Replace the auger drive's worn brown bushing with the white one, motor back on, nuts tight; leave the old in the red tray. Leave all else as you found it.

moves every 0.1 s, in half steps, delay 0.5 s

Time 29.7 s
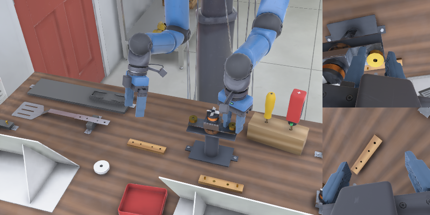C539 R463721514484593466456524586094e504695602 L544717484500600500575500434035e579667555

L499498502500608500500
L499498502500608500500
L500500500500608500500
L500500500500608500500
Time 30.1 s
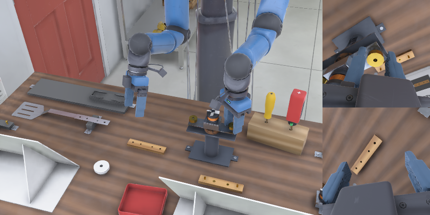C539 R463721514484593466456524587094e504695602 L544717484500600500540500408035e579667555

L500500500500608500500
L500500500500608500500
L500500500500608500500
L500498500500608500500
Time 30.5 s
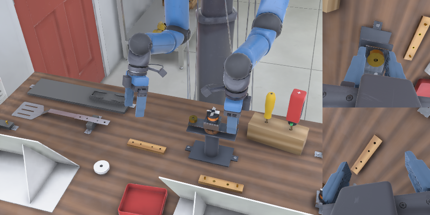C539 R463721514484593466456524587094e504695602 L544717484500600500460500408035e579667555

L500498500500610500500
L500500500500610500500
L502500501500608500500
L502498501500608500500
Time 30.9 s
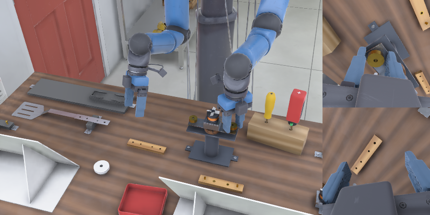C539 R463721514484593466456524587094e504695602 L544717484500600500406500467035e579667555

L499500502500608500500
L499500502500608500500
L500500500500608500500
L500498500500608500500
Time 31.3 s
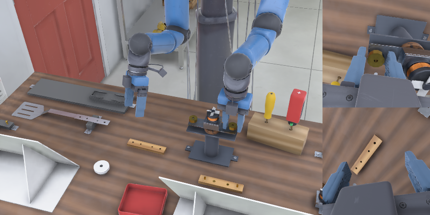C539 R463721514484593466456524587094e504695602 L544717484500600500412500547035e579667555

L500498500498608499500
L500500500498608499500
L500500500500608500500
L500498500500608500500
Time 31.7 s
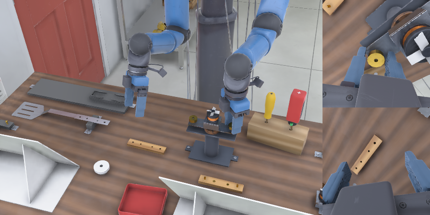C539 R463721514484593466456524587094e504695602 L544717484500600500474500597035e579667555

L500500500500608500500
L500500500500610500500
L500500500500608500500
L502498501500584500500
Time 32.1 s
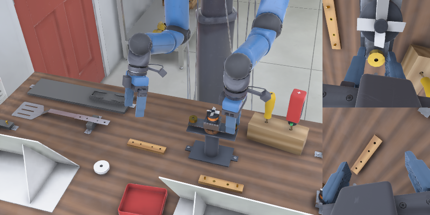C539 R463721514484593466456524587094e504695602 L544717484500600500553500585035e579668555

L501498503500540500500
L499500502500510500500
hold
L500500500500500500484
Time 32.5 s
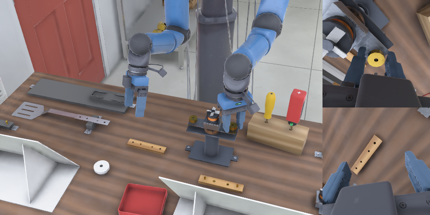C539 R463721514484593466456524587094e504695602 L544717484500600500598500518035e579667555

hold
hold
hold
hold
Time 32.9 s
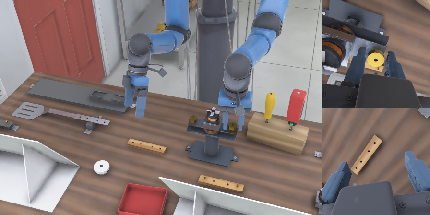C539 R463721514484593466456524587094e504695602 L544717484500600500598500480035e579667555

hold
L500498500500474500500
L500498500500430500492
L500498500500402500500
L500498500500394500500
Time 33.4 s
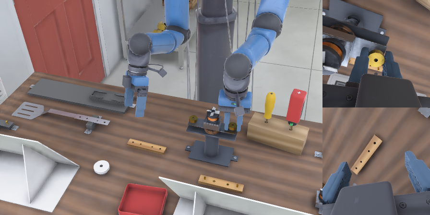C539 R463721514484593466456524587094e504695602 L544717484500600500598500480027e579667555

L500498500500392500500
L500498500500392500500
L500498500500392500500
L500498500500392500500
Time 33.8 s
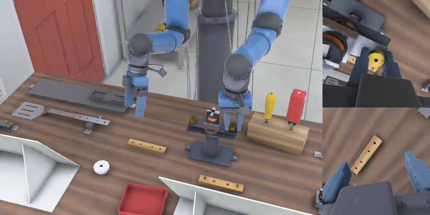C539 R463721514484593466456524587094e504695602 L544717484500600500600500505026e579667555

L500498500500390500500
L500498500500390500500
L500498500500392500500
L500498500500392500500
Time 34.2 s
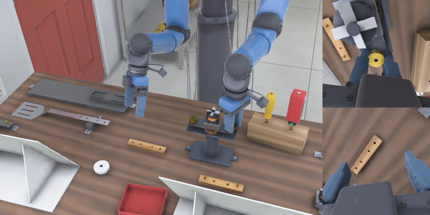C539 R463721514484593466456524587094e504695602 L544717484500600500565500576026e579667555

L500498500500392500500
L500498500500392500500
L500498500500392500500
L500498500500392500500
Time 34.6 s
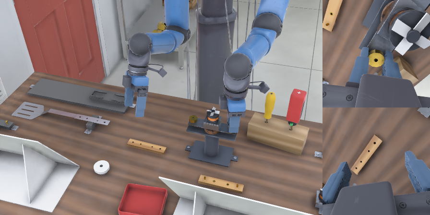C539 R463721514484593466456524587094e504695602 L544717484500600500489500599026e579667555

L500498500500390500500
L500498500500390500500
L501498498500392500500
L501498498500392500500
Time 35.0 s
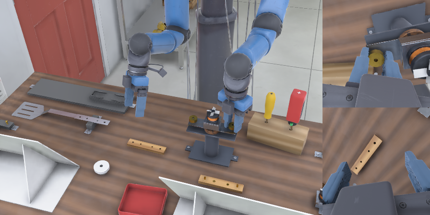C539 R463721514484593466456524587094e504695602 L544717484500600500420500560026e579668555

L501498498500392500500
L501498498500392500500
L500498500500390500500
L500498500500390500500
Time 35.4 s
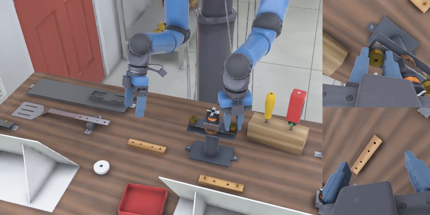C539 R463721514484593466456524587094e504695602 L544717484500600500402500481026e579668555

L500498500500392500500
L500498500500392500500
L500498500500392500500
L500498500500392500500
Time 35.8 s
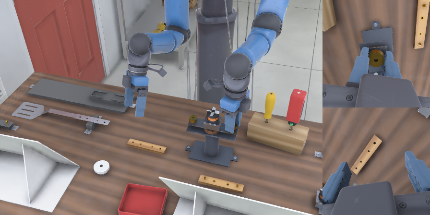C539 R463721514484593466456524587094e504695602 L544717484500600500446500416026e579667555

L500498500500416500500
L500498500500460500500
hold
hold
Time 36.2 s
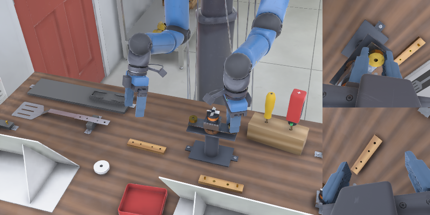C539 R463721514484593466456524587094e504695602 L544717484500600500526500403026e579667555

hold
hold
hold
hold
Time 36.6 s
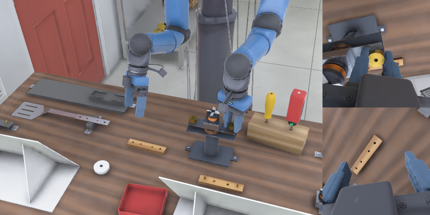C539 R463721514484593466456524587094e504695602 L544717484500600500575500434026e579667555

L500496500
hold
hold
L500496500500500500510
L500496500500500500509
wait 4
L500502500500524500500
L500500500500568500500
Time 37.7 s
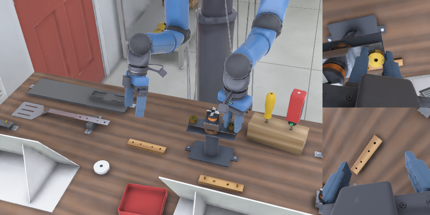C539 R463721514484593466456524587094e504695602 L544716484500600500575500434035e579667555

L499500502500598500500
L501500503500606500500
L502500501500608500500
L500498500500608500500
L500498500500608500500
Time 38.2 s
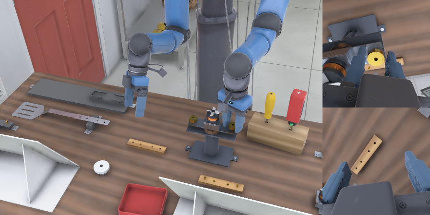C539 R463721514484593466456524587094e504695602 L544716484500600500570500429035e579667555

L500500500500608500500
L500500500500608500500
L500500500500608500500
L500500500500608500500
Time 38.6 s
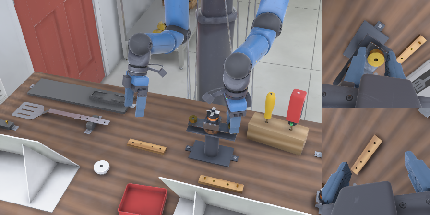C539 R463721514484593466456524587094e504695602 L544716484500600500500500400035e579667555

L502500501500610500500
L500498500500608500500
L499498502500608500500
L499500502500608500500
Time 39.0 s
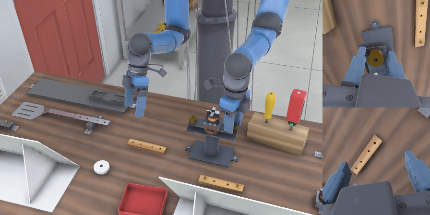C539 R463721514484593466456524587094e504695602 L544716484500600500427500432035e579667555

L500500500500608500500
L500500500500608500500
L500498500500608500500
L502498501498610499500
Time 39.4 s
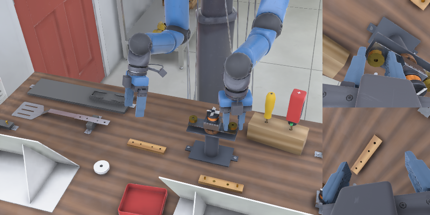C539 R463721514484593466456524587094e504695602 L544716484500600500400500507035e579667555

L500500500498608499500
L499500502500608500500
L500498500500608500500
L500498500500608500500
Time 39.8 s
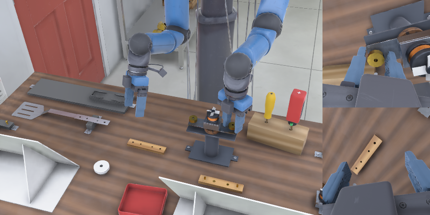C539 R463721514484593466456524587094e504695602 L544716484500600500437500578035e579667555

L500500500500608500500
L500500500500608500500
L500500500498608499500
L502500501498608499500
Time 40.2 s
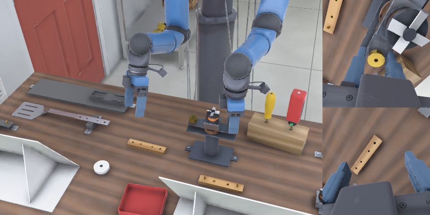C539 R463721514484593466456524587094e504695602 L544716484500600500515500599035e579667555

L501500503500608500500
L500498500500584500500
L500498500500542500500
L500500500
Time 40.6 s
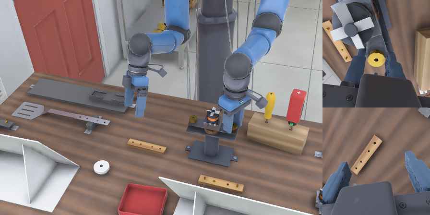C539 R463721514484593466456524587094e504695602 L544716484500600500583500556035e579667555

hold
L500500500500498500484
hold
hold
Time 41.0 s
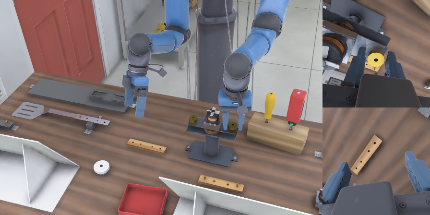C539 R463721514484593466456524587094e504695602 L544716484500600500599500485035e579667555

hold
hold
L500498500500500500492
L500498500500476500500
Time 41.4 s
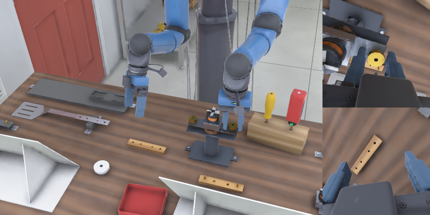C539 R463721514484593466456524587094e504695602 L544716484500600500598500480035e579667555

L500498500500432500500
L500498500500402500500
L500498500500394500500
L499498502500392500500
L499496502500392500500
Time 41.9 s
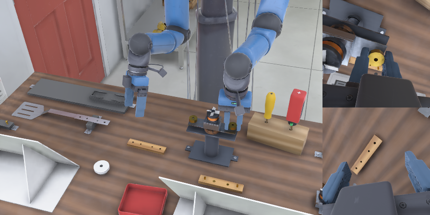C539 R463721514484593466456524587094e504695602 L544716484500600500598500481026e579667555

L499496502500392500500
L500496500500392500500
L500496500500390500500
L498496499500390500500
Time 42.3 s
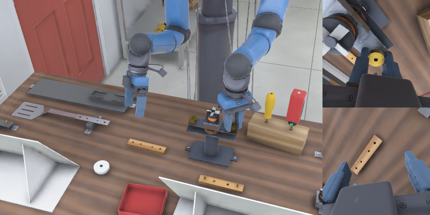C539 R463721514484593466456524587094e504695602 L544716484500600500590500543026e579667555

L498496499500392500500
L498494499500392500500
L498494499500392500500
L498494499500392500500
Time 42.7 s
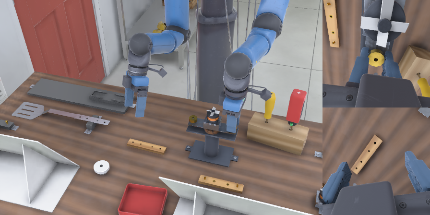C539 R463721514484593466456524587094e504695602 L544716484500600500530500595026e579667555

L498494499499392502500
L498494499500392500500
L498494499500390500500
L498494499497390501500
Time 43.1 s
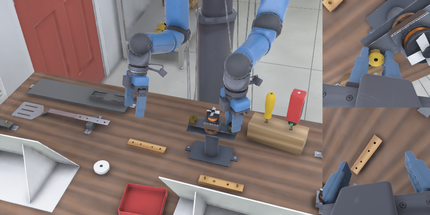C539 R463721514484593466456524587094e504695602 L544716484500600500450500587026e579667555

L500492500498392499500
L501492498500392500500
L501492498500392500500
L501492498498392499500
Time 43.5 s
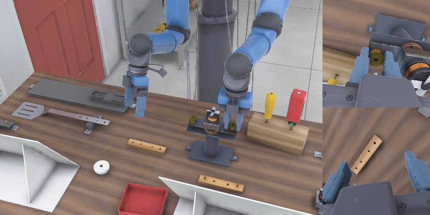C539 R463721514484593466456524587094e504695602 L544716484500600501403500523026e579667555

L500492500498390499500
L500492500500390500500
L500492500500392500500
L500490500498392499500
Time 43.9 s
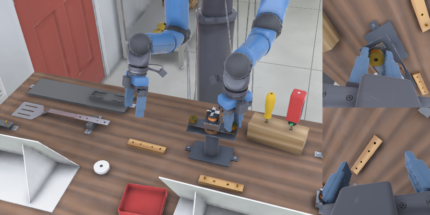C539 R463721514484593466456524587094e504695602 L544716484500600501417500444026e579667555

L500494500500392500500
L502500501500392500500
L502502501500416500500
L499502502500460500500
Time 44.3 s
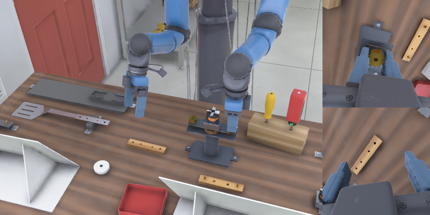C539 R463721514484593466456524587094e504695602 L544716484500600500485500401026e579667555

hold
hold
hold
hold
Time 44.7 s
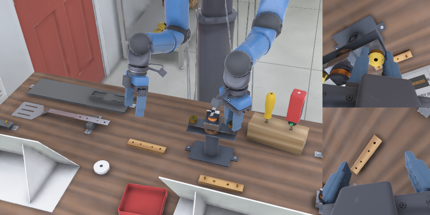C539 R463721514484593466456524586094e504695602 L544715484500600500562500422026e579667555

L502490501
L502480501500506500500
L500484500500544500500
L500494500500584500500
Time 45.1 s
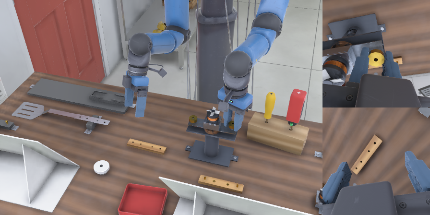C539 R463721514484593466456524587094e504695602 L544715484500600500575500434026e579667555

L500498500501602498500
L500498500500606500500
L500498500500606500500
L500500500500604500500
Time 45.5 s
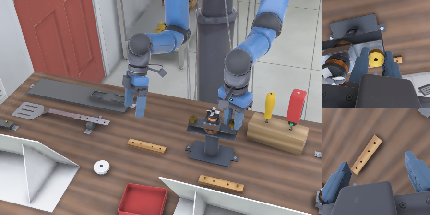C539 R463721514484593466456524587094e504695602 L544713484500600500574500433026e579667555

L500500500500604500500
L500498500500606500500
L500498500500606500500
L502498505500600500500
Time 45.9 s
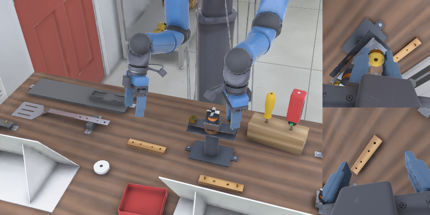C539 R463721514484593466456524587094e504695602 L544712484500600500512500401026e579667555

L507500522500574500500
L513504541500544500500
L511512556500532500500
L508518561500534500500
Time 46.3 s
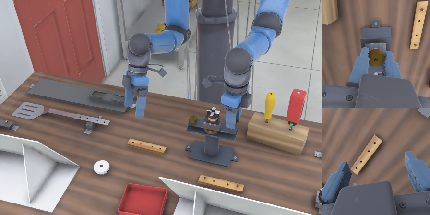C539 R463721514484593466456524587094e504695602 L544712484500600500437500422026e579667555

L504526561501536498500
L499532558501536498500
L494540554500534500500
L493544548500534500500
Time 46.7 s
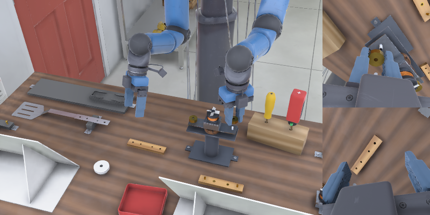C539 R463721514484593466456524587094e504695602 L545712488500600500405499468026e580671558

L493546544500536500500
L491550538500536500500
L491554534500536500500
L490556527500536500500
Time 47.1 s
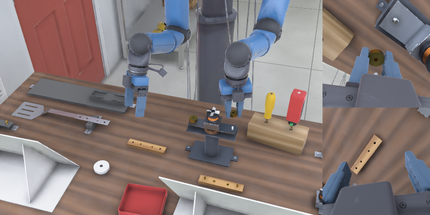C539 R463721514484593466456524587094e504695602 L546718501500600499400500494026e583680569

L491558520500534500500
L495560513500534500500
L496554507500530500500
L496544503500522500500
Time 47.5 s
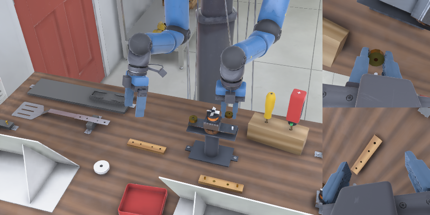C539 R463721514484593466456524587094e504695602 L544728511500600499402500521026e586685578

L497534501500512500500
L500526500500504500516
L500512500
hold
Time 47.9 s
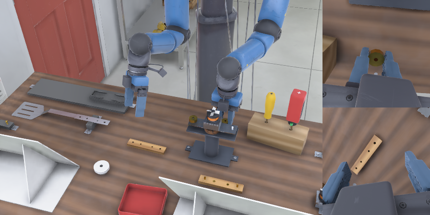C539 R463721514484593466456524587094e504695602 L543741516500600500412500547026e587687582

hold
L500500500
hold
hold
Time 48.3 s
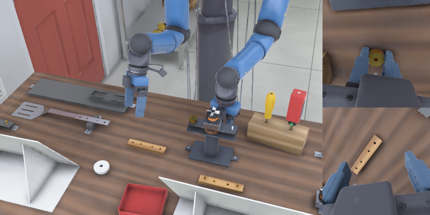C539 R463721514484593466456524587094e504695602 L542750516500600500417500556026e587687582

hold
L500478500
L496454500
L478436495499506502500
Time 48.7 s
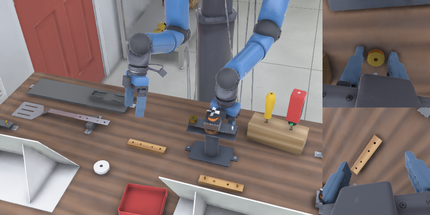C539 R463721514484593466456524587094e504695602 L542750516500600500417500556042e587687582

L458426489496510503500
L445420484496512503500
L441420483497512501500
L439422479500512500500
L439426474500512500500
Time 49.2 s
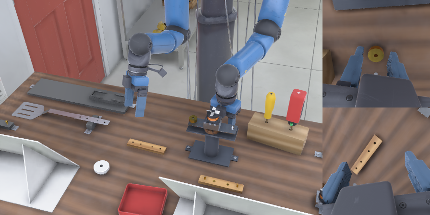C539 R463721514484593466456524587094e504695602 L542745516500600500417500556042e587687582

L439432466500512500500
L443440458503510499500
L454454451504508497500
L468472445504508497500
